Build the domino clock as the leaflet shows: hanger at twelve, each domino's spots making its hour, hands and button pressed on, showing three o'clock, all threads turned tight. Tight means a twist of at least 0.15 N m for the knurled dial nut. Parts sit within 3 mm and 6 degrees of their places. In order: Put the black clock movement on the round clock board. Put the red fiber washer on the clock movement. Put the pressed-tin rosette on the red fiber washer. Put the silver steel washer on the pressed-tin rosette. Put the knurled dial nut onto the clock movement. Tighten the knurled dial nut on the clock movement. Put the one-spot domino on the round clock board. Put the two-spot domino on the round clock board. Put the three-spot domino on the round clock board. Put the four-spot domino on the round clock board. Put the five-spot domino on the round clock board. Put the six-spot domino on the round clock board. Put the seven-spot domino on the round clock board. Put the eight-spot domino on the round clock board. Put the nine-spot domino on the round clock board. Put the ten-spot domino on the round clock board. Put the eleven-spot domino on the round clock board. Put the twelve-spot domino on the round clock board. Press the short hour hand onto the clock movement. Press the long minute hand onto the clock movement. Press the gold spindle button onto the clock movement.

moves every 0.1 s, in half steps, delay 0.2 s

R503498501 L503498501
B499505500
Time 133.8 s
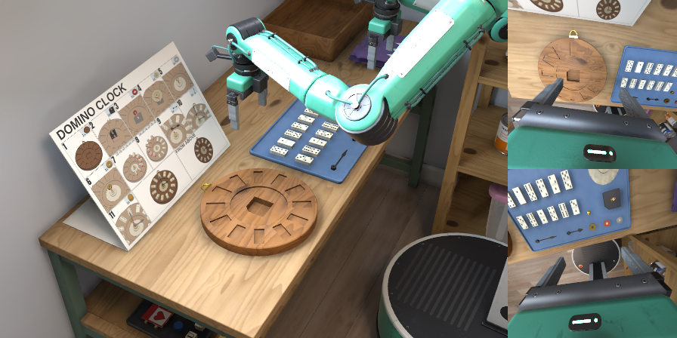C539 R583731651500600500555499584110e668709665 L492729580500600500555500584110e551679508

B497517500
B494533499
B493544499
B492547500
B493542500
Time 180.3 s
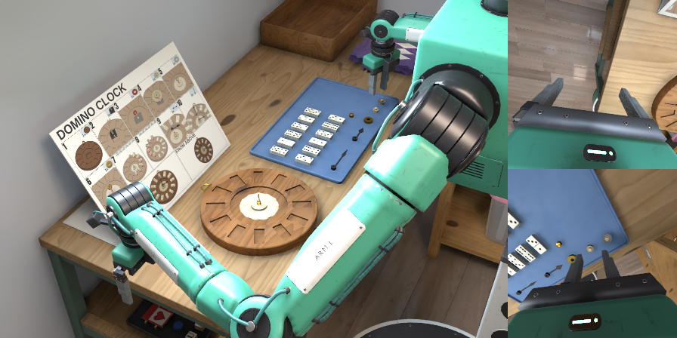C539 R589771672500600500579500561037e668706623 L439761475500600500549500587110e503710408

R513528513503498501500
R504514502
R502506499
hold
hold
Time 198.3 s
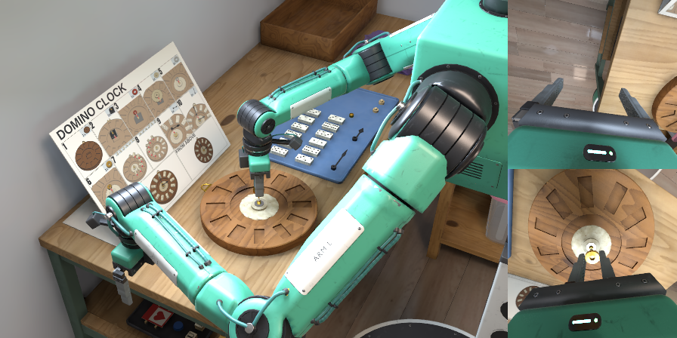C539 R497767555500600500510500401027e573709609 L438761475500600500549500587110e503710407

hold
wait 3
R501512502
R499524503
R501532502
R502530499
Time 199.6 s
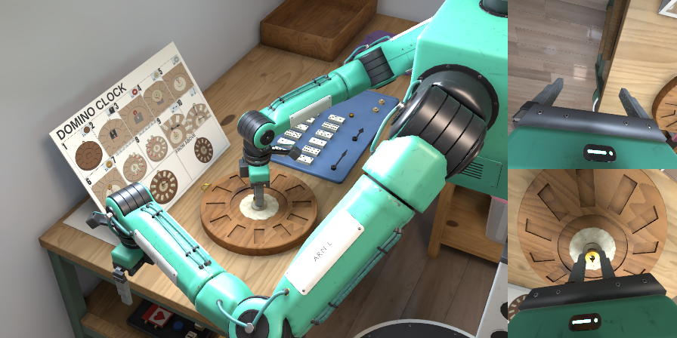C539 R497776556500600500510500400027e574711607 L438761475500600500549500587110e503710407

hold
R501500502498506501500
R501500502498516501500
R503500501500540500500
R503500501500566500500
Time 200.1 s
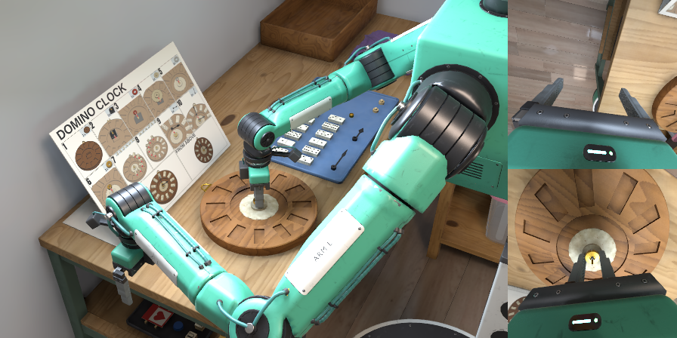C539 R497777556500600500507500400027e574711607 L438761475500600500549500587110e503710407

R501500502500588500500
R501500502500600500500
R501500502500604500500
R501500502500604500500
R501500502500604500500e520536457
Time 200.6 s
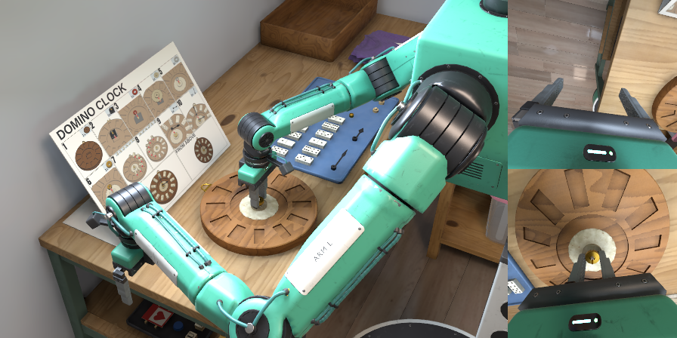C539 R497777556500600500441500419027e577717603 L439761475500600500549500587110e503710407

R501500502500606500500
R501500502501606502500
R501500502501606502500
R499500503500606500500
R499498503500602500500
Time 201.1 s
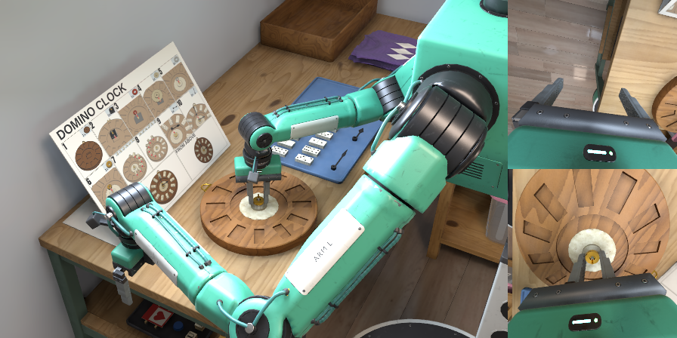C539 R497777556500600500400500503027e582726592 L439761475500600500549500587110e503710408

R499498503501594502500
R501500502501580502500
R501498502501552502500
R501498502500528500500
R501498502500512500500
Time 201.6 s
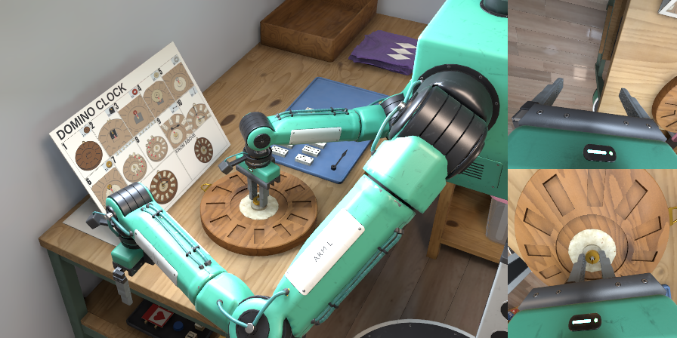C539 R497777556500600500434500575027e586732580 L439761475500600500549500587110e503710408

hold
hold
R501498502501506502500
R501498502501516502500
R503498501500540500500
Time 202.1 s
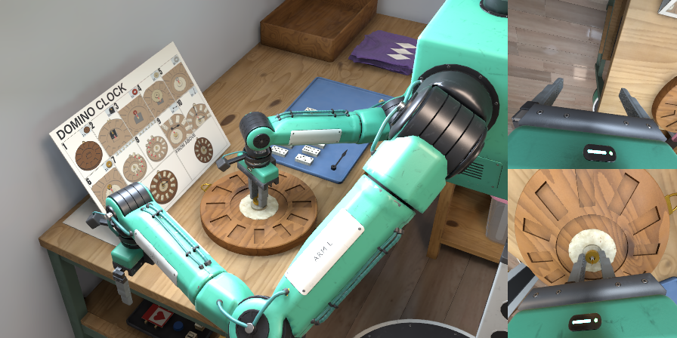C539 R497777556500600500441500581027e587733578 L438761475500600500549500587110e503710408

R503498501500568500500
R504500500500590500500
R504500500500604500500
R504500500500610500500
R504500500500610500500
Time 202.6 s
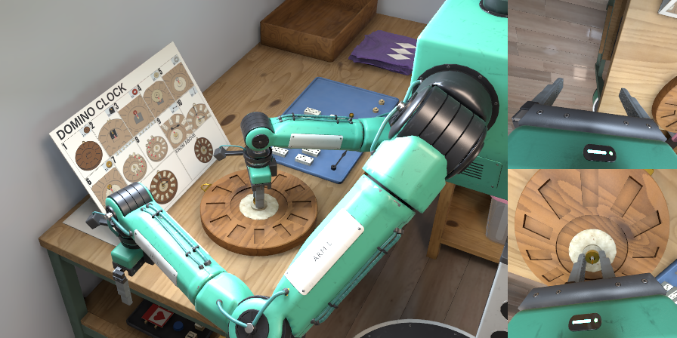C539 R497777555500600500494500600027e589735570 L438761475500600500549500587110e503710408

R506500501500610500500e501502460
R506500501500610500500e499500491
R506500501500610500500e497498507
R506500501500612500500e497498499
R504500500500612500500e497500495
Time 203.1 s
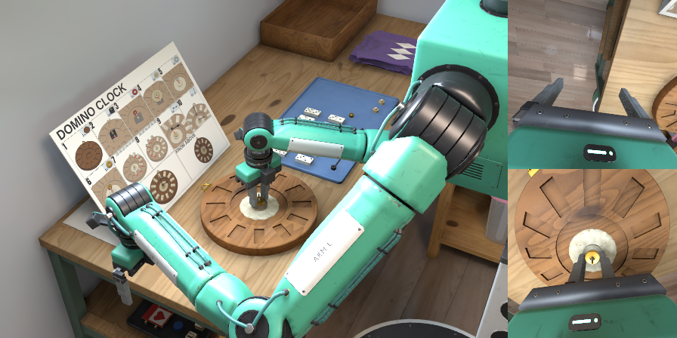C539 R497777555500600500581500558027e590737558 L438761475500600500549500587110e503710408

R504500500499608498500e496500498
R504500500499598498500e497498507
R504500500500584500500e499498498
R504500500500556500500e500500496
R504500500500530500500
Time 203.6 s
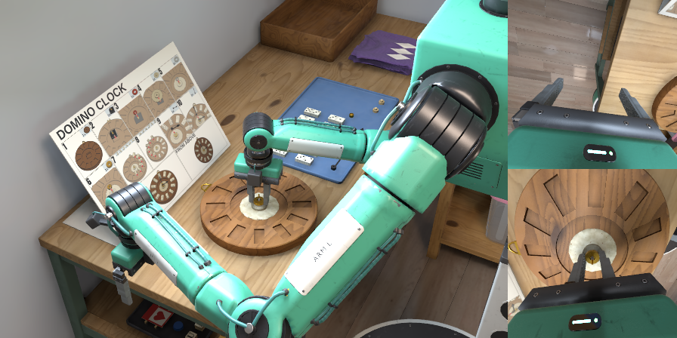C539 R497777555500600500594500466027e590737557 L438761475500600500549500587110e503710408

Re498498504
hold
hold
hold
R503498501500500500500
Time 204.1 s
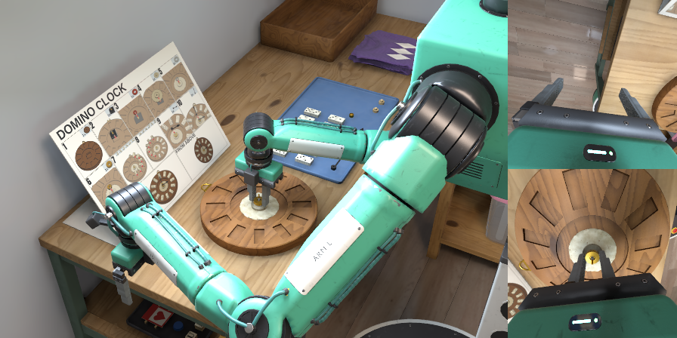C539 R497777555500600500585501448027e590737557 L438761475500600500549500587110e503710408

hold
hold
hold
R503498501500500500500
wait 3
R503498501500500500510
R503498501500500500508
hold
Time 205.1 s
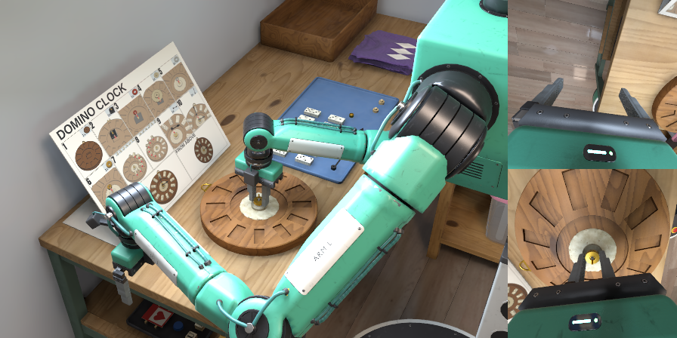C539 R497777555500600500585500447027e590737557 L438761475500600500549500587110e503710408

R503498501500494500500
R502498499500486500500
R502498499500466500500
R503498501498440501500
R501498502498416501500
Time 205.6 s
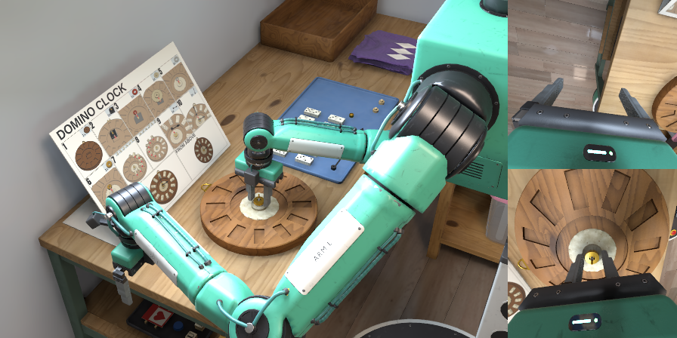C539 R497777555500600501587500451035e590737558 L438761475500600500549500587110e503710408

R501496502500398500500e486488568
R501496502500388500500
R503498501500388500500
R502498499500388500500
R503498501499388498500
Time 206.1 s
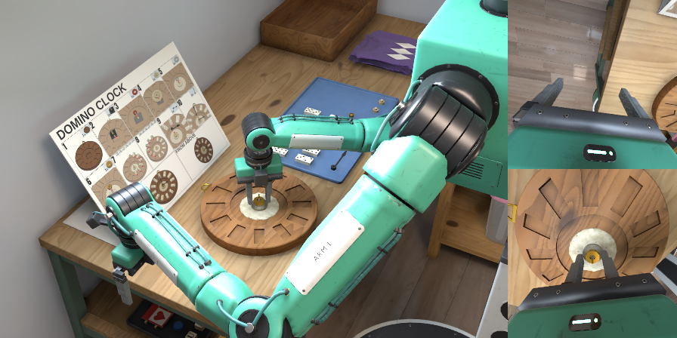C539 R497777555500600501596500527035e588735572 L438761475500600500549500587110e503710408

R503498501497386499500e478470566
R503498501498386501500
R503498501500386500500
R503498501500388500500
R503498501498386501500
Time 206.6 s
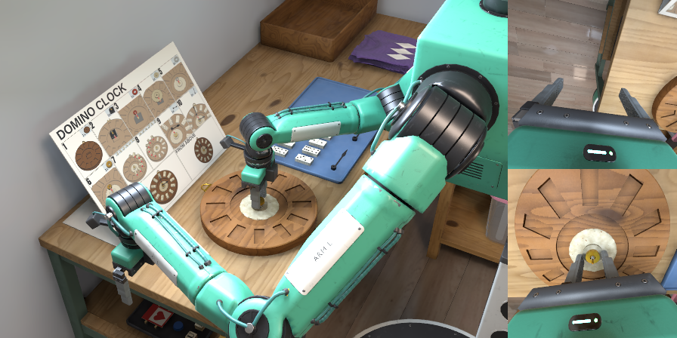C539 R497777555500600500526500597035e584728589 L438761475500600500549500587110e503710408

R503498501498386501500
R501498502500386500500
R501498502500386500500
R503498501500386500500
R503498501500388500500
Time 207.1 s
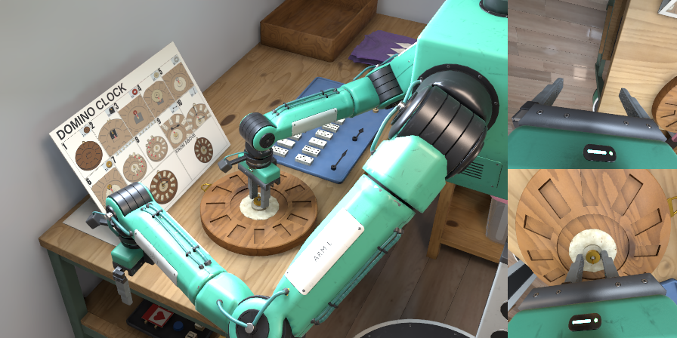C539 R497777555500600500430500571035e579720600 L438761475500600500549500587110e503710407

R502498499500386500500
R503498501500388500500
R503498501497388499500
R501496502497388499500
R501496502500386500500
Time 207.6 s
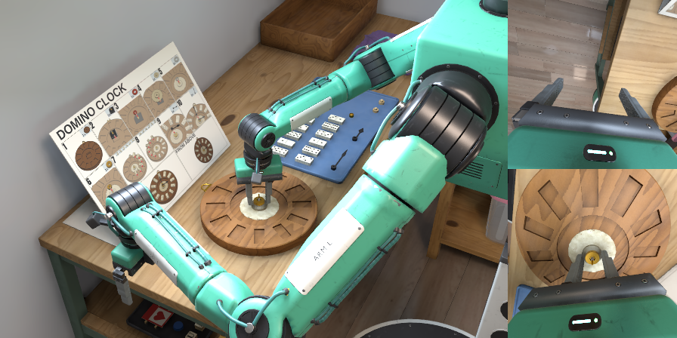C539 R497777555500600501403500476035e573710608 L438761475500600500549500587110e503710407

R503498501500386500500
R503498501498396501500
R501498502498408501500
R501496502498430501500
R502498499500458500482
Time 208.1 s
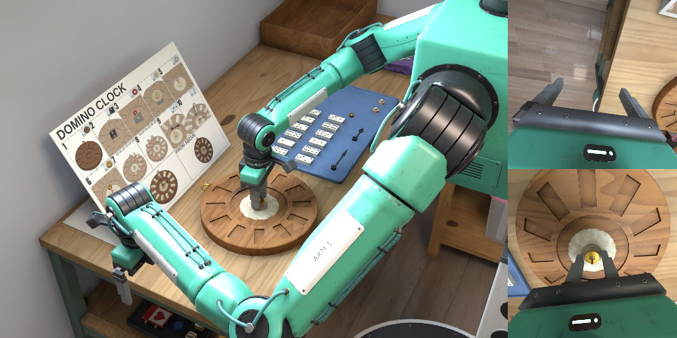C539 R497777556500600500469500405035e568701612 L438761475500600500549500587110e503710407

R504498500500482500500
hold
R503498501
hold
hold
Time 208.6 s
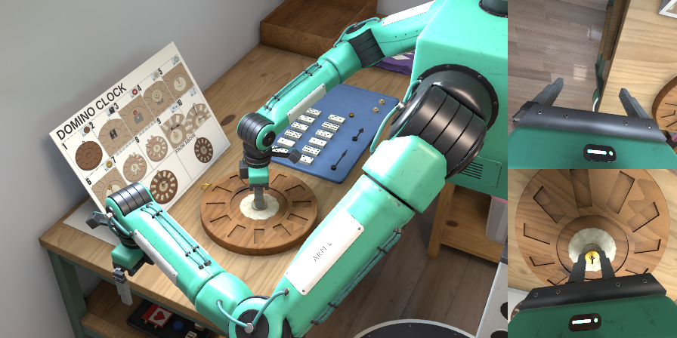C539 R496777556500600500504500400026e566698613 L438761475500600500549500587110e503710407

R503498501500506500500
R503498501500518500500
R503498501500544500500
R503498501500570500500e507514493
R503500501500592500500
R503500501500606500500
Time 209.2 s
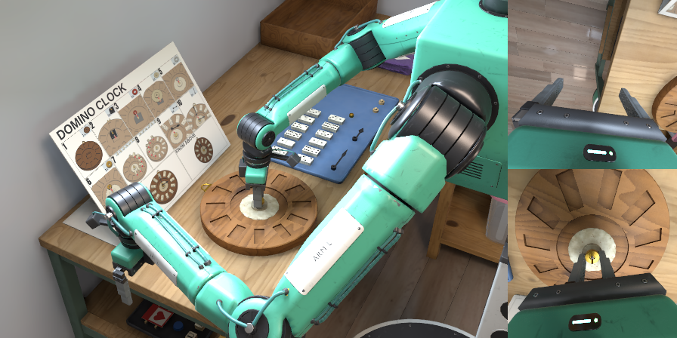C539 R496777556500600500482500402026e567700613 L438761475500600500549500587110e503710407

R504500500500612500500
R504500500500612500500
R504500500500614500500
R504500500500614500500
R503500498500614500500
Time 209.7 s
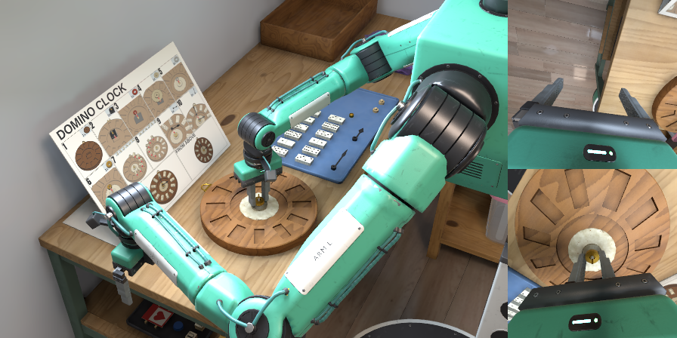C539 R497777556500600500408500460026e572707609 L438761475500600500549500587110e503710407

R503500498499614498500
R504500500499614498500
R504500500500612500500
R503500498500614500500
R503500498499614498500
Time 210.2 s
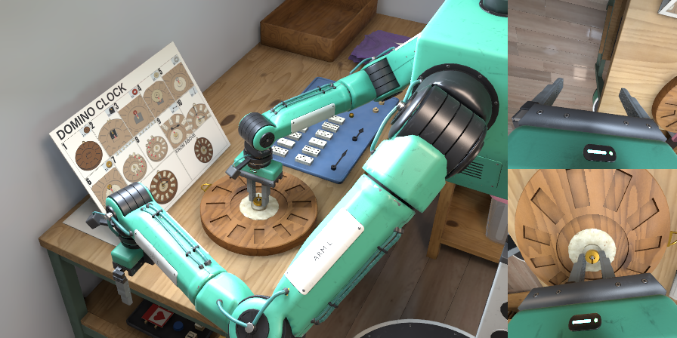C539 R497777556500600500419500559026e578717603 L438761475500600500549500587110e503710407

R502500499499614498500e515530460
R503500501500614500500
R503500501500614500500
R503500501500612500500
R502500499500614500500
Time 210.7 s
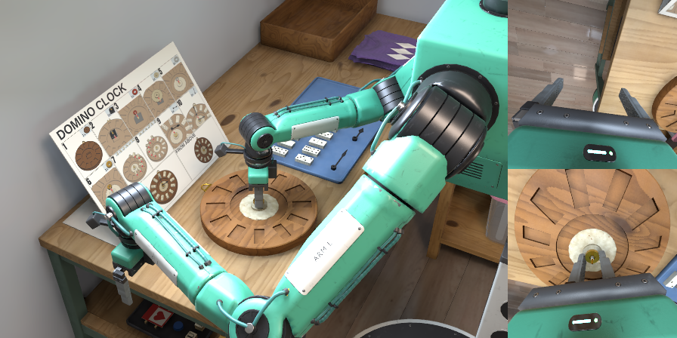C539 R497777555500600500510500600026e583726592 L438761475500600500549500587110e503710407

R502500499498614501500
R503498501498614501500
R503498501500614500500e508516438
R501500502500614500500
R500498500500610500500
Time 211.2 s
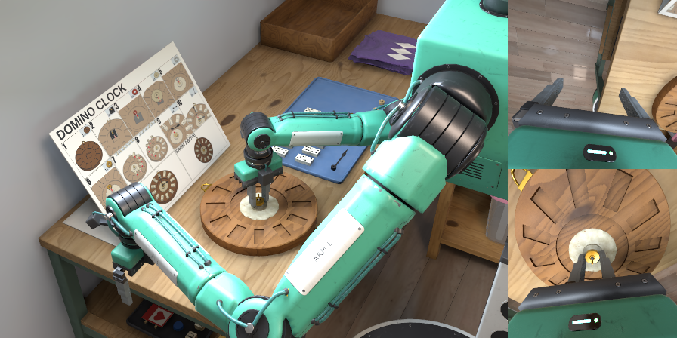C539 R497777555500600500591500542026e588733576 L438761475500600500549500587110e503710408

R501498502500600500500
R501498502500586500500e500504448
R503498501500558500500
R503498501500530500500
R503498501500512500500
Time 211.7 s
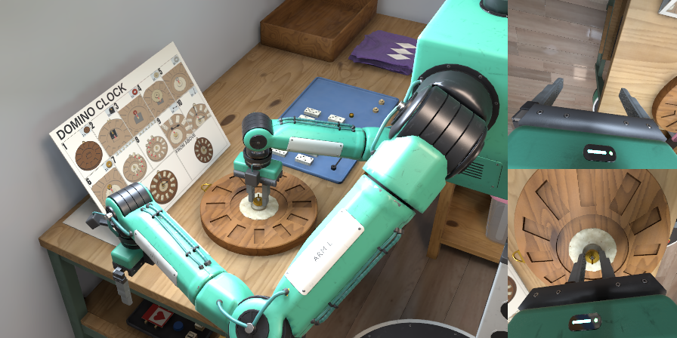C539 R497777555500600500590500456026e589736560 L438761475500600500549500587110e503710408

hold
hold
R503498501500500500510
R503498501500500500508
hold
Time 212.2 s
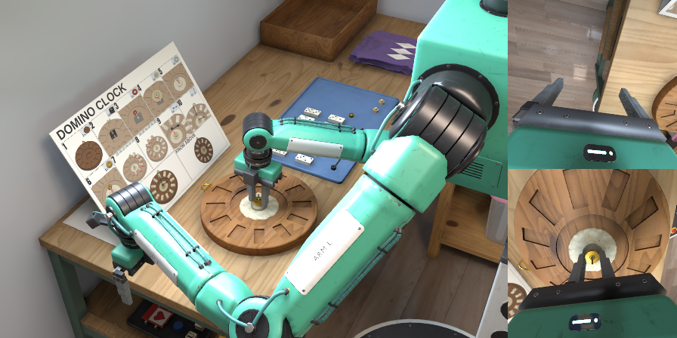C539 R497777555500600500586500448028e590736557 L438761475500600500549500587110e503710408

hold
R500498500500498500500
R503498501500492500500
R503498501500482500500
R503498501501458502500
R503498501501430502500
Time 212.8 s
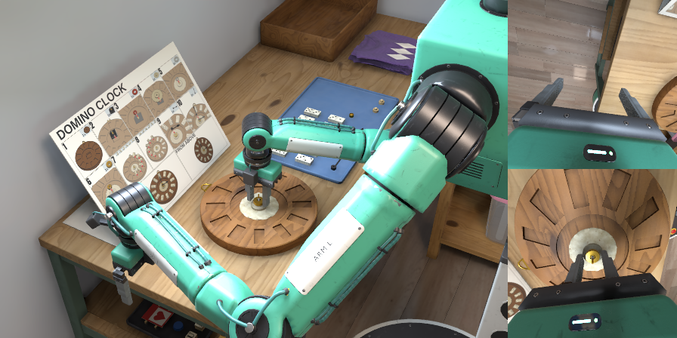C539 R497777555500600500587500450034e589736558 L438761475500600500549500587110e503710408

R503498501500408500500e491492565
R503498501500394500500
R504498502497388499500
R503498501497386499500
R503498501500388500500
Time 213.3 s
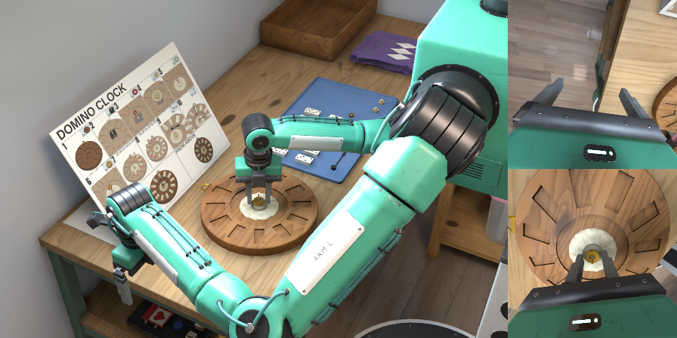C539 R497777555500600501599500514034e589735570 L439761475500600500549500587110e503710408

R503498501500386500500e479470565
R503498501498388501500
R501498502498388501500
R503498501500386500500
R503498501500386500500
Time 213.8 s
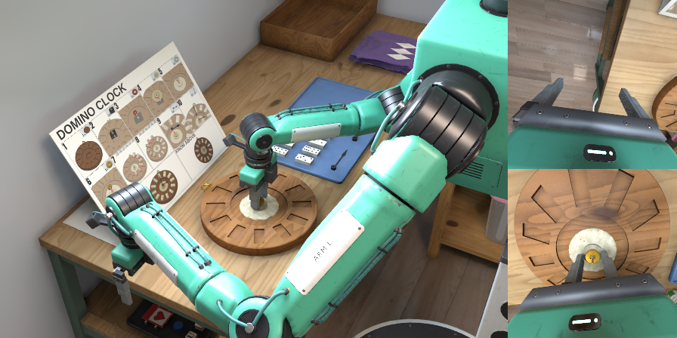C539 R497777555500600500538500592034e585729587 L438761475500600500549500587110e503710408

R503498501499388498500
R502498499499386498500
R501498502498386501500
R501498502498386501500
R503496501500386500500
